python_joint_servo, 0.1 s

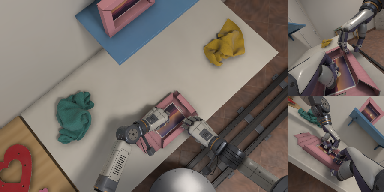R joints -43 17 -1 136 -3 -34 18, 345 -233 818, 38 2 -93, 93 4 38, 24, tips 15 28 124, 21 66 125, 4 66 125, -13 67 122, -27 69 109. L joints 51 6 -83 68 107 -40 -52, 429 -195 793, -24 -34 -91, -5 94 -34, 0, tips 21 -44 80, 17 -50 125, 6 -44 74, -10 -40 66, -23 -39 60. Torso joints 719. Base. Camera 390 -26 1816, 18 -16 -97, -67 -75 0
right.servo_j([-0.742, 0.296, -0.011, 2.374, -0.050, -0.601, 0.306])
right.gripper.move(0.024)
right.move_thumb(0.015, 0.028, 0.124)
right.move_index(0.021, 0.066, 0.125)
right.move_middle(0.004, 0.066, 0.125)
right.move_ring(-0.013, 0.067, 0.122)
right.move_little(-0.027, 0.069, 0.109)
left.servo_j([0.884, 0.100, -1.440, 1.186, 1.862, -0.694, -0.912])
left.gripper.move(0.000)
left.move_thumb(0.021, -0.044, 0.080)
left.move_index(0.017, -0.050, 0.125)
left.move_middle(0.006, -0.044, 0.074)
left.move_ring(-0.010, -0.040, 0.066)
left.move_little(-0.023, -0.039, 0.060)
torso.move(0.719)
base.move(0.000, 0.000, 0.000)

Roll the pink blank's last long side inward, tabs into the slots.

right.servo_j([-0.731, 0.299, -0.014, 2.353, -0.043, -0.595, 0.308])
right.move_thumb(0.015, 0.027, 0.124)
right.move_middle(0.005, 0.067, 0.126)
left.servo_j([0.875, 0.082, -1.443, 1.147, 1.862, -0.698, -0.929])
left.move_index(0.014, -0.064, 0.127)
left.move_little(-0.022, -0.039, 0.061)
